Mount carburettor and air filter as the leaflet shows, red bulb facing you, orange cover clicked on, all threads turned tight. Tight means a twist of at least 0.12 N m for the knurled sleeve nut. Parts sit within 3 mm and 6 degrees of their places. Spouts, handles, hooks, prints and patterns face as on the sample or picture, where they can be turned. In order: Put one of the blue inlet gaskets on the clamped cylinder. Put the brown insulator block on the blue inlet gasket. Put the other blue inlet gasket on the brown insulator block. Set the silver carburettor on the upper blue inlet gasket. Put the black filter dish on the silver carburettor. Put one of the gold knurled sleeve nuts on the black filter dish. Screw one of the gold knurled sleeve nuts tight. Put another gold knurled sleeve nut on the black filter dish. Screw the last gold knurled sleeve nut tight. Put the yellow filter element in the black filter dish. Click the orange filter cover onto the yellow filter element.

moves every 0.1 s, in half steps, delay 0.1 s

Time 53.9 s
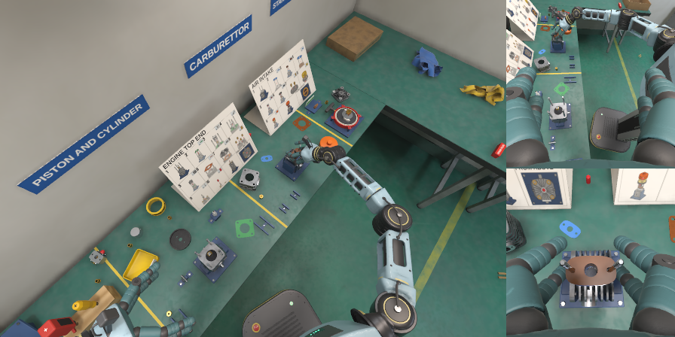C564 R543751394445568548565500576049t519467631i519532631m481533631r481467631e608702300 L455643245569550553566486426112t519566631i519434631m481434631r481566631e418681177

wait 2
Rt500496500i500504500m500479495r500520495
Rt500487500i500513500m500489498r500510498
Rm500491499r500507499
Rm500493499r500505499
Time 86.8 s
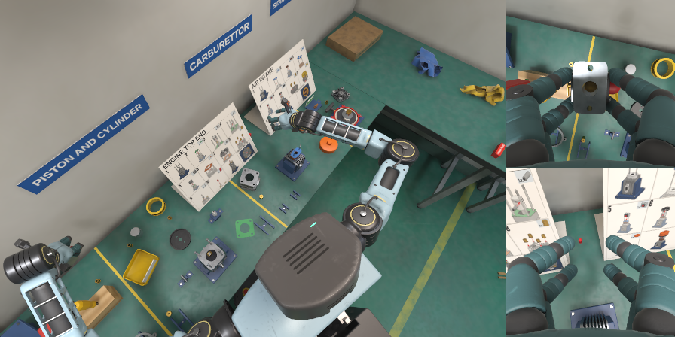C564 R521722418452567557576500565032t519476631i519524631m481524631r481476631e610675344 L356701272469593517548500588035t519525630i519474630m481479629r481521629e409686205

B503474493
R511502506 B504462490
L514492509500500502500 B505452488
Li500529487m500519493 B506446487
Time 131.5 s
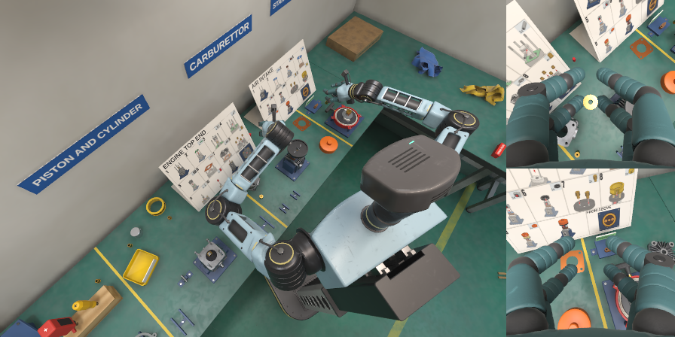C564 R584721455457567561582500557032t519476631i519524631m481524631r481476631e666675372 L513706394494575566600501509011t518514631i519486631m481486631r481514631e473700306

L606572471502526498500e534544495
L593568466502524498500r500491497e527542489
L579560463500520498500
L560548468500516500500
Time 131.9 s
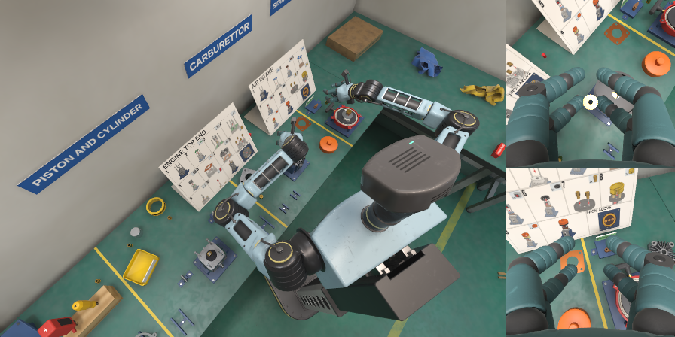C564 R584721455457567561582500557032t519476631i519524631m481524631r481476631e666675372 L534720390505574567600501492011t518514631i519486631m481486631r481514631e479707305

L545536473500512500500
L526522483
Lm500510496
hold
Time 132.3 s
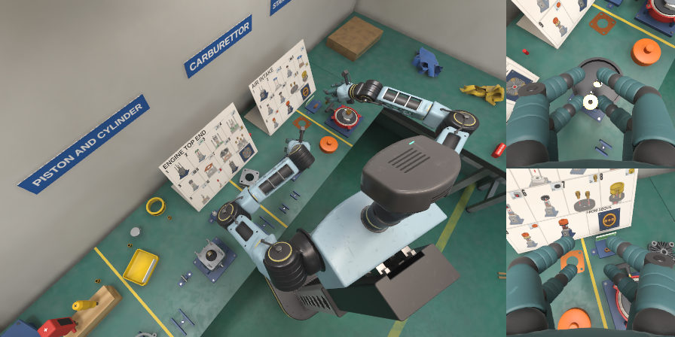C564 R584721455457567561582500557032t519476631i519524631m481524631r481476631e666675372 L542726386509574567599501485011t518514631i519486631m481486631r481514631e481711304

hold
hold
Lr500491496
L499498496
L497496495
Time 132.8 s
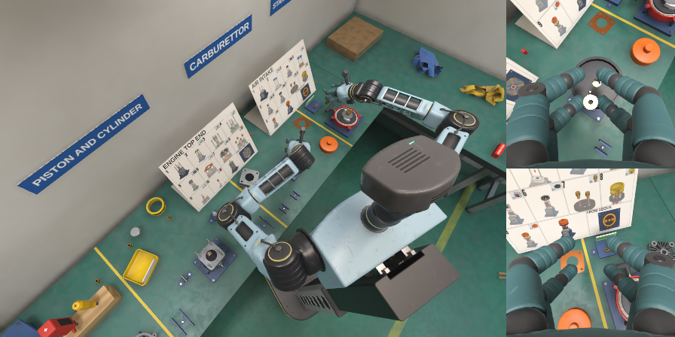C564 R584721455457567561582500557032t519476631i519524631m481524631r481476631e666675372 L542726386510574567599501485011t518514631i519486631m481486631r481514631e481711304

hold
hold
Lr500490497
hold
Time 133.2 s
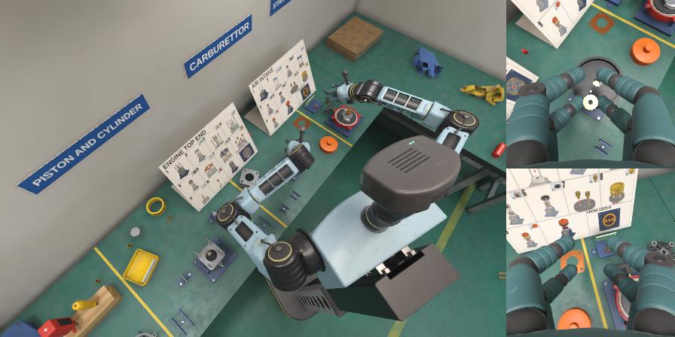C564 R584721455457567561582500557032t519476631i519524631m481524631r481476631e666675372 L542726386510574567599501485011t518514631i519486631m481486631r481514631e480711304

hold
hold
L502508511m500510496
L503518525
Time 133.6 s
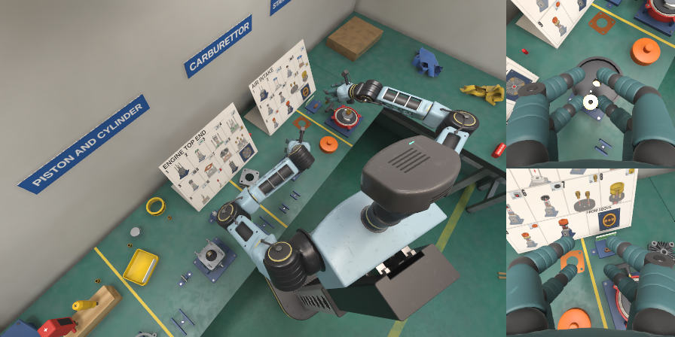C564 R584721455457567561582500557032t519476631i519524631m481524631r481476631e666675372 L542726386510574567599501485011t518514631i519486631m481486631r481514631e480711304

L504524527
L502524519
L501516506r500490496
hold
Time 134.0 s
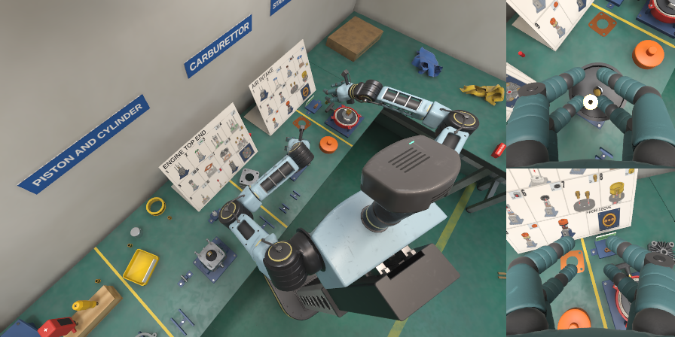C564 R584721455457567561582500557032t519476631i519524631m481524631r481476631e666675372 L542730391509574566599501485011t518514631i519486631m481486631r481514631e482711305

hold
hold
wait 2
L500500498m500511496
L500504498
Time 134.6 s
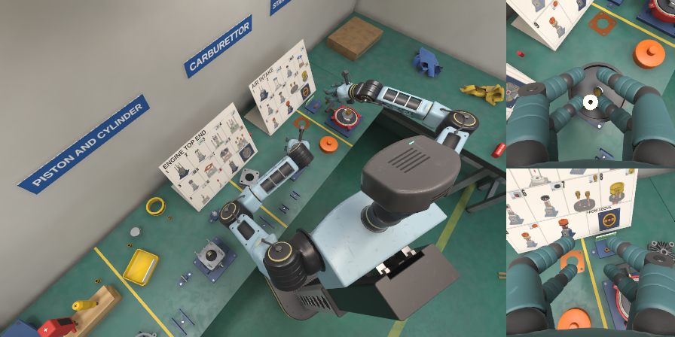C564 R584721455457567561582500557032t519476631i519524631m481524631r481476631e666675372 L542731391510574567599501485011t518514631i519486631m481486631r481514631e482711305

L500506498
L500506498
L498506498
L499506496r500489496
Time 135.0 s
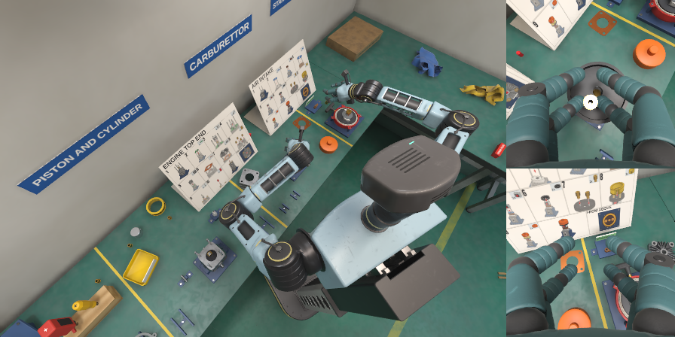C564 R584721455457567561582500557032t519476631i519524631m481524631r481476631e666675372 L543732391510574567599501485011t518514631i519486631m481486631r481514631e483712305

L499508496
L499510496
L498512498
L498514498
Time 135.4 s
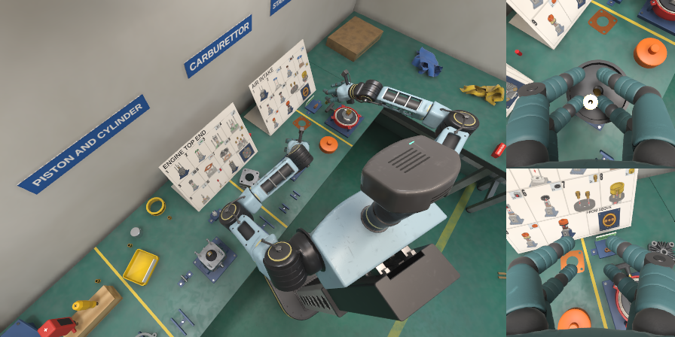C564 R584721455457567561582500557032t519476631i519524631m481524631r481476631e666675372 L543734391510574567599501485011t518514631i519486631m481486631r481514631e483712304

L500512498
L500512498
L498498498
hold
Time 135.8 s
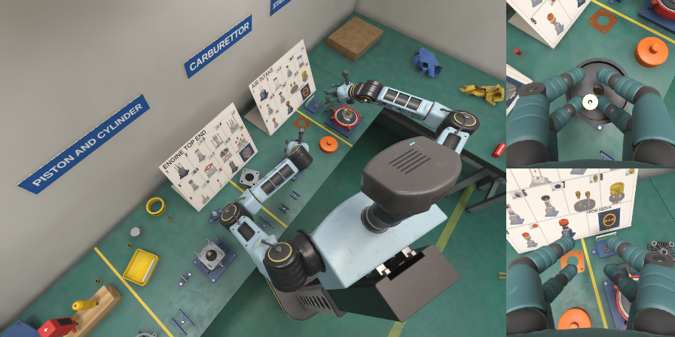C564 R584721455457567561582500557032t519476631i519524631m481524631r481476631e666675372 L543735391509574567599501485011t518514631i519486631m481486631r481513631e483712304

hold
hold
hold
hold
Lt500509500i500491500m500502497r500499497
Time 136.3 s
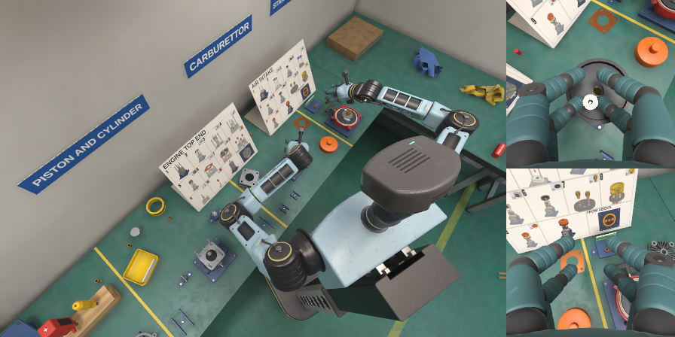C564 R584721455457567561582500557032t519476631i519524631m481524631r481476631e666675372 L543734391510574567599501485011t518514631i519486631m481486631r481514631e482712304

Lm500500497r500501497
Lm500498497r500502497
Lm500497498r500503498
L501498496m500496500r500503500
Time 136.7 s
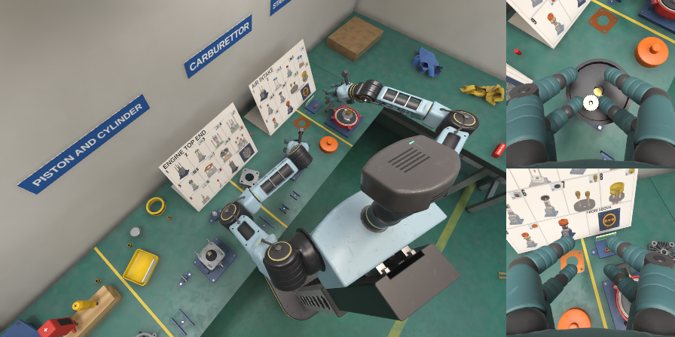C564 R584721455457567561582500557032t519476631i519524631m481524631r481476631e666675372 L542734391510574567599501485027t519522631i519479631m481485629r481516629e482712304

Lm500494502r500505502
Lr500505503
Lm500496502r500504502
hold
